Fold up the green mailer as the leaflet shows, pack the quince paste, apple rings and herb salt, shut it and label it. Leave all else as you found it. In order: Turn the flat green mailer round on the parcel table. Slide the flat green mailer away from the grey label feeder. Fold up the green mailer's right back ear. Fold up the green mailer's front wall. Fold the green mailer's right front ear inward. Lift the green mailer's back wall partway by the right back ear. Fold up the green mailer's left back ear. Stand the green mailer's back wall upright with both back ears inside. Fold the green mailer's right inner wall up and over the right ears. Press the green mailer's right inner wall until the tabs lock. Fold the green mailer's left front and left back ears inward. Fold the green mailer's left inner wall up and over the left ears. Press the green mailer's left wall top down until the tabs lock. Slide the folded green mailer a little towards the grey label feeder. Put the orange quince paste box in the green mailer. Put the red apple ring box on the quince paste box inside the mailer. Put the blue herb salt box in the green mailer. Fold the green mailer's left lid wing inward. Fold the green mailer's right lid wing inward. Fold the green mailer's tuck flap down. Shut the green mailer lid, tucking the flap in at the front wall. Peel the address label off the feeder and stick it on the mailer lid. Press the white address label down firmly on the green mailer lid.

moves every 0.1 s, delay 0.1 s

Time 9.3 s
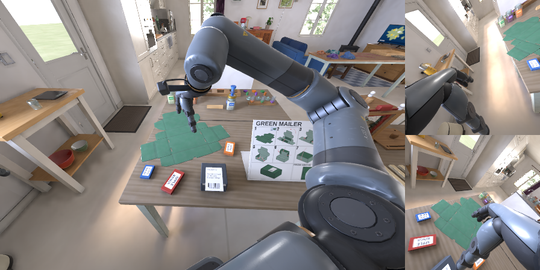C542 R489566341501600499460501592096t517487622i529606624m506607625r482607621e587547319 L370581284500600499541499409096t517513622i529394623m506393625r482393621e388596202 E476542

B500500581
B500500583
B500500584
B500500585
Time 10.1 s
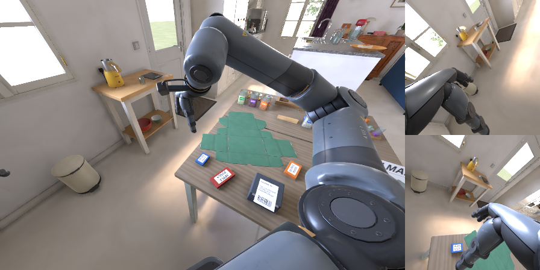C542 R489567341501600499460501592096t517487622i529606623m506607625r482607621e584547321 L370582284500600499541499409096t517513622i529394623m506393625r482393621e388596199 E476542

B500500586
B500500586
B500500584
B500500583
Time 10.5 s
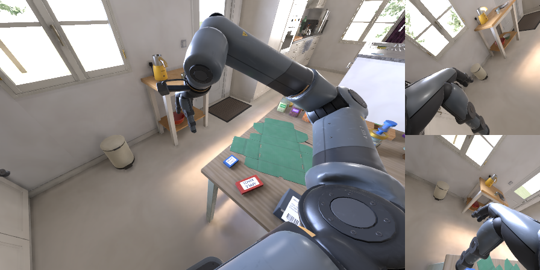C542 R489567341501600499460501592096t517487622i529606623m506607625r482607621e584547321 L370582284500600499541499409096t517513622i529394623m506393625r482393621e388596199 E476542

B500500581
B500500579
B500500576
B500500573
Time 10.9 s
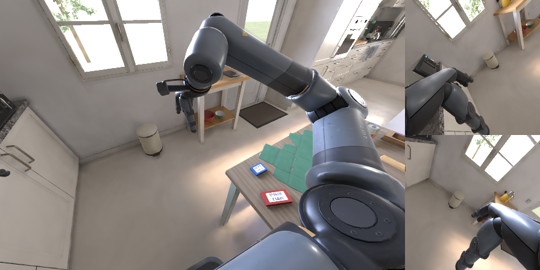C542 R489567341501600499460501592096t517487622i529606623m506607625r482607621e587547319 L370582284500600499541499409096t517513622i529394623m506393625r482393621e388596202 E476542

B500500569
B500500565
L501499501 B500500561
B500500557
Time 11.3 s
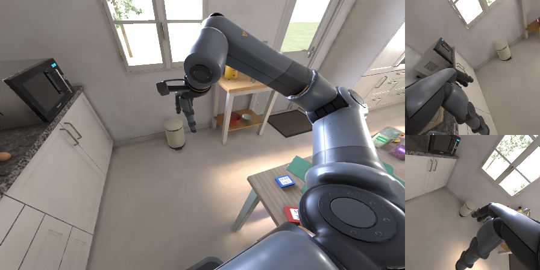C542 R489566341501600499460501592096t517487622i529606624m506607625r482607621e586547320 L370582284500600499541499409096t517513622i529394623m506393625r482393621e388596201 E476542

R501500500 B500500553
B500500548
R501499500 B500500543
B500500538
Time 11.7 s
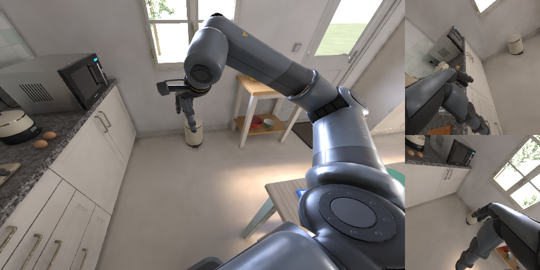C542 R489567341501600499460501592096t517487622i529606623m506607625r482607621e586547320 L370581284500600499541499409096t517513622i529394623m506393625r482393621e388596201 E476542

R501500500 B500500532
B500500527
R501500500 L501500501 B500500522
B500500517
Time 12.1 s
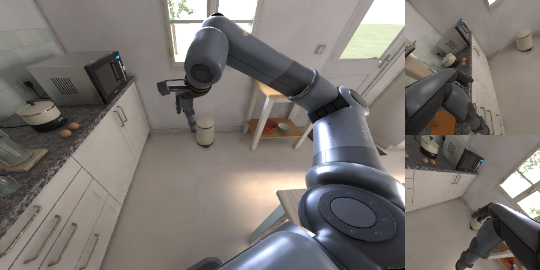C542 R490566341501600499460501592096t517487622i529606623m506607625r482607621e585547321 L370581284500600499541499409096t517513622i529394623m506393625r482393621e388596200 E476542

R501500500 B500500511
B500500505
B501500500
B504500496
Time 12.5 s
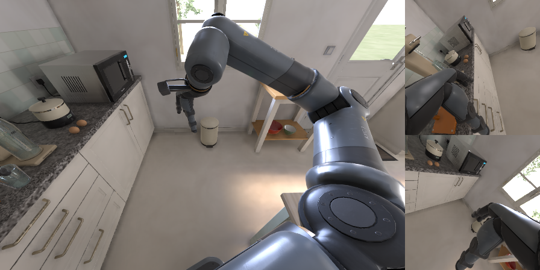C542 R490566341501600499460501592096t517487622i529606623m506607625r482607621e584547321 L371581285500600499541499409096t517513622i529394623m506393625r482393621e388596199 E476542

L500500501 B507500492
B510500489
B514500486
B518500483
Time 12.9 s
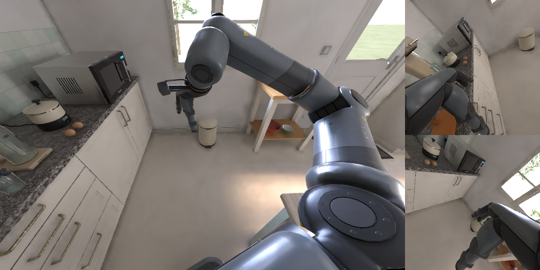C542 R490566341501600500460501592096t517487622i529606623m506607625r482607621e584547322 L371581285500600499541499409096t517513622i529394623m506393625r482393621e388596199 E476542

B521500480
R501500502 B524500477
R501500501 L501500501 B527499474
B530499471
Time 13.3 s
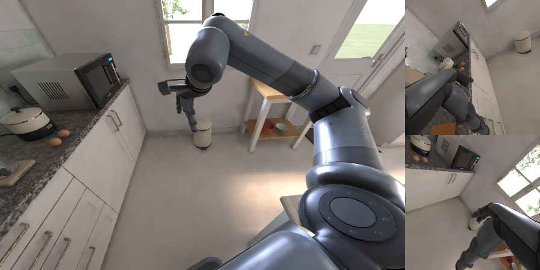C542 R490566341501600500460501592096t517487622i529606623m506607625r482607621e585547321 L371581285500600499541499409096t517513622i529394623m506393625r482393621e388596199 E476542

B534499469
B537499467
B540499463
B542498460
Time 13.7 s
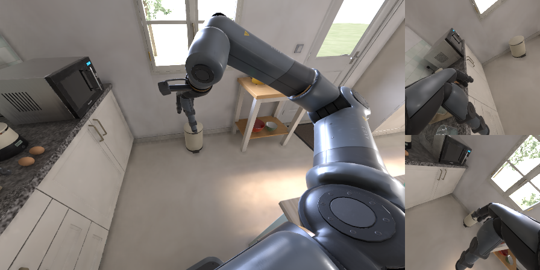C542 R490566341501600500460501592096t517487622i529606623m506607625r482607621e585547321 L371581285500600499541499409096t517513622i529394623m506393625r482393621e388596199 E476542

B545498458
L501500501 B548498456
B551498455
B553498451
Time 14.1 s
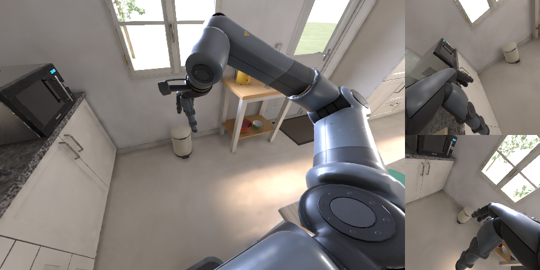C542 R490566341501600500460501592096t517487622i529606623m506607625r482607621e584547321 L371581285500600499541499409096t517513622i529394623m506393625r482393621e388596200 E476542

B555497449
B557497447
R502500500 B561497445
L501500502 B562497445
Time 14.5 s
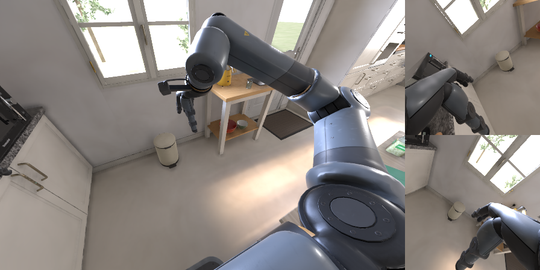C542 R490566341501600500460501592096t517487622i529606624m506607625r482607621e585547321 L371581285500600499541499409096t517513622i529394623m506393625r482393621e388596200 E476542

L500500502 B564496442
B565496439
B568496438
R502500501 B569496438
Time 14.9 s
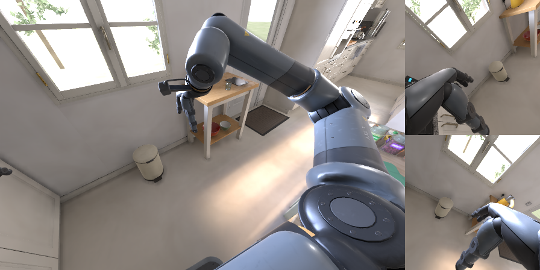C542 R490566341501600500460501592096t517487622i529606624m506607625r482607621e585547321 L371581285500600499541499409096t517513622i529394623m506393625r482393621e388596200 E476542

B570495436
B572495434
R502500500 B573495435
B574495434
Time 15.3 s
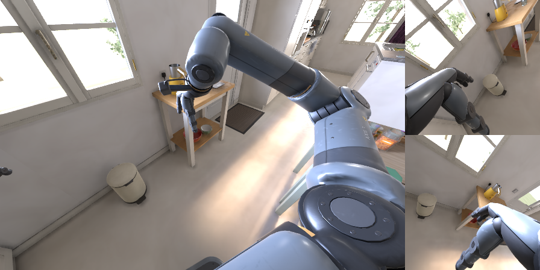C542 R490566341501600500460501592096t517487622i529606623m506607625r482607621e585547321 L371582285500600499541499409096t517513622i529394623m506393625r482393621e388595200 E476542

B574495433
B575495432
B576495432
B576494430
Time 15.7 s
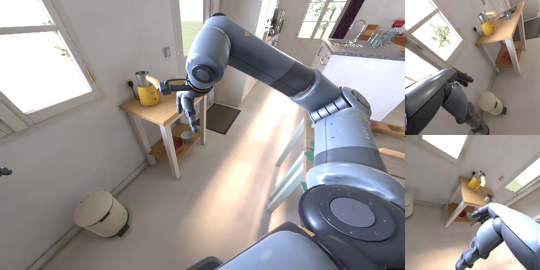C542 R490566341501600499460501592096t517487622i529606623m506607625r482607621e584547319 L371582285500600499541499409096t517513622i529394623m506393625r482393621e390595193 E476542

B577494430
B577494430
B577494433
B576494432
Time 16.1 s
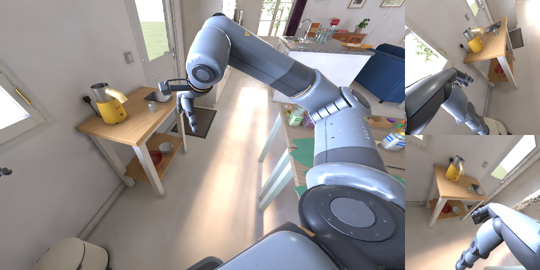C542 R490566341501600499460501592096t517487622i529606624m506607625r482607621e584547319 L371582285500600499541499409096t517513622i529394623m506393625r482393621e390595192 E476542

B576494432
B575495434
B575495434
B573495435
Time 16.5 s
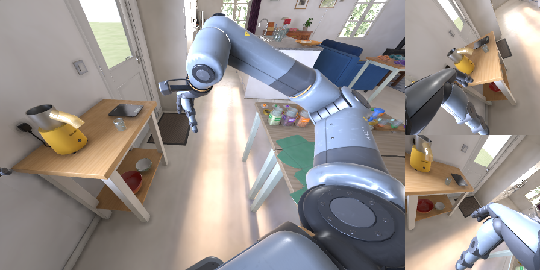C542 R490566341501600499460501592096t517487622i529606623m506607625r482607621e585547321 L371582285500600499541499409096t517513622i529394623m506393625r482393621e388595199 E476542

B573495434
B572495437
B571495438
B569496440
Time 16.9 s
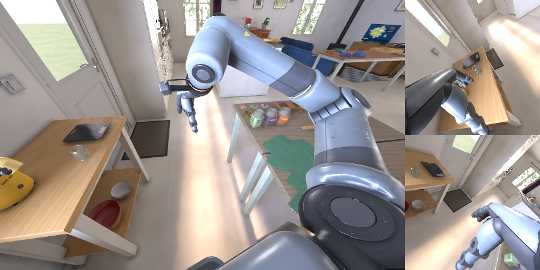C542 R490566341501600499460501592096t517487622i529606623m506607625r482607621e585547321 L371582285500600499541499409096t517513622i529394623m506393625r482393621e388595199 E476542

B567496443
B566496444
B564496444
B563497447
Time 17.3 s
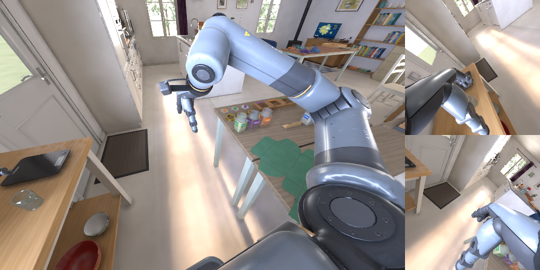C542 R490566341501600499460501592096t517487622i529606624m506607625r482607621e584547319 L371582285500600499541499409096t517513622i529394623m506393625r482393621e390595193 E476542

B561497449
B558497450
B555498451
B554498454
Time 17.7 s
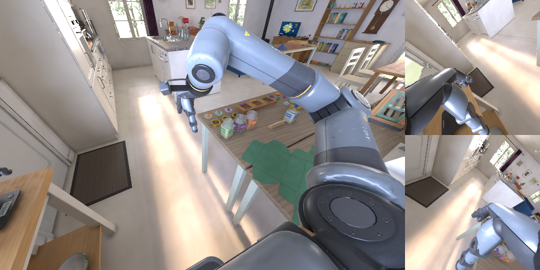C542 R490567341501600499460501592096t517487622i529606623m506607625r482607621e585546321 L371582285500600499541499409096t517513622i529394623m506393625r482393621e388595199 E476542

B551498456
B548498457
R500500500 B546499461
B543499464
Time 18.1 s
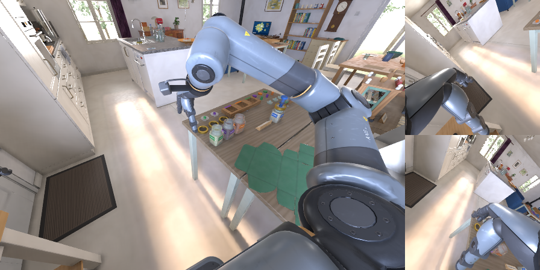C542 R490567341501600499460501592096t517487622i529606623m506607625r482607621e585547321 L371582285500600499541499409096t517513622i529394623m506393625r482393621e388595199 E476542

B540499465
B537499466
B534499470
B531499472
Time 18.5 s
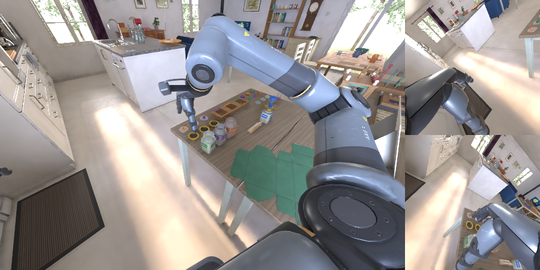C542 R490567341501600499460501592096t517487622i529606623m506607625r482607621e585547321 L371582285500600499541499409096t517513622i529394623m506393625r482393621e388595199 E476542

R500499499 B529499475
L500500498 B525500479
B522500482
B518500484
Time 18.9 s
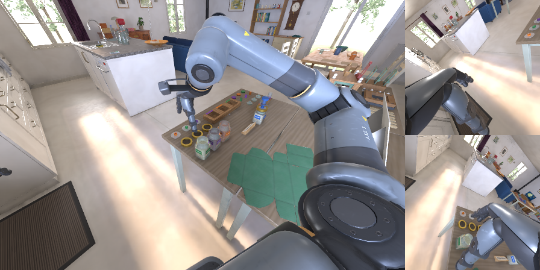C542 R490566341501600499460501592096t517487622i529606623m506607625r482607621e585546321 L371582285500600499541499409096t517513622i529394623m506393625r482393621e388596199 E476542

R500499498 L500499498 B515500485
B512500488
R500500499 B508500491
B505500494
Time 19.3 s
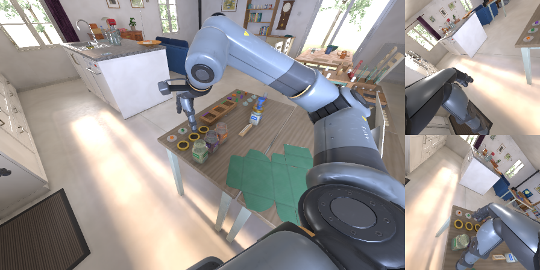C542 R490566341501600499460501592096t517487622i529606623m506607625r482607621e584546321 L371582284500600499541499409096t517513622i529394623m506393625r482393621e388596199 E476542

hold
hold
hold
hold
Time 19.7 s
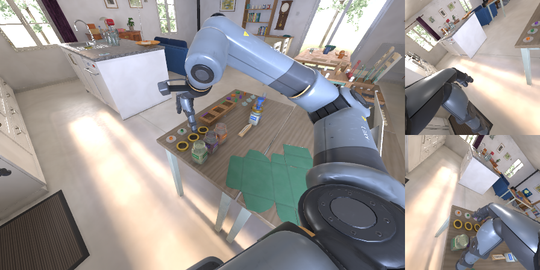C542 R490566341501600499460501592096t517487622i529606623m506607625r482607621e584547321 L371581285500600499541499409096t517513622i529394623m506393625r482393621e388596199 E476542

hold
hold
hold
hold
hold
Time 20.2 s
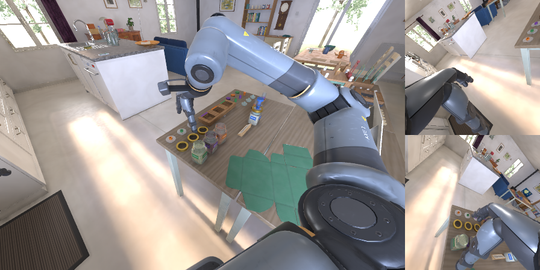C542 R490566341501600499460501592096t517487622i529606623m506607625r482607621e584547321 L371582285500600499541499409096t517513622i529394623m506393625r482393621e388596199 E476542

B500500495
B501500487
B502500476
L501500501 B502500467
R502500501 B502500459
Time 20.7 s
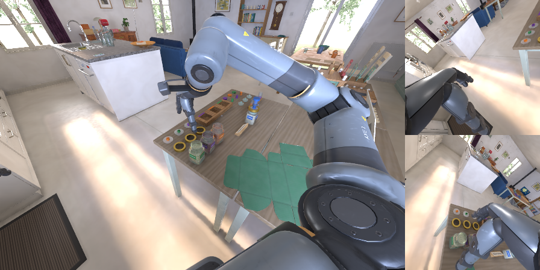C542 R490566341501600499460501592096t517487622i529606623m506607625r482607621e586547320 L371582285500600499541499409096t517513622i529394623m506393625r482393621e388596201 E476542

L502499501 B503500452
L501499501 B504500445
B504500439
R501501501 B504500434
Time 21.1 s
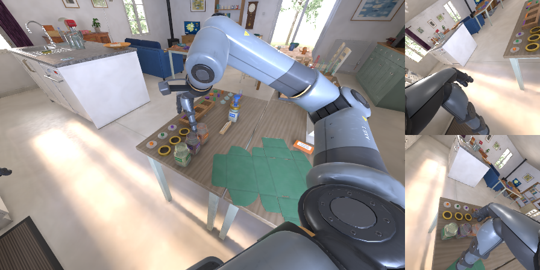C542 R490566341501600499460501592096t517487622i529606623m506607625r482607621e587547319 L371581285500600499541499409096t517513622i529394623m506393625r482393621e387596203 E476542

B504500429
B505500424
B505500420
L501500501 B505500419
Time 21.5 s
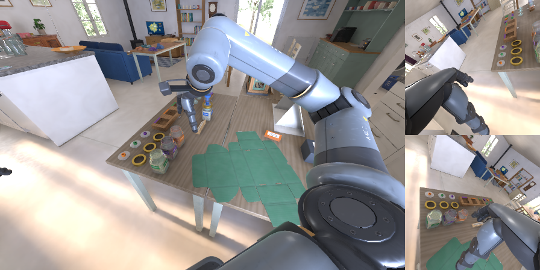C542 R490566341501600499460501592096t517487622i529606623m506607625r482607621e588547319 L371581285500600499541499409096t517513622i529394623m506393625r482393621e387595203 E476542

B505500418
B506499417
B505499417
B505499420
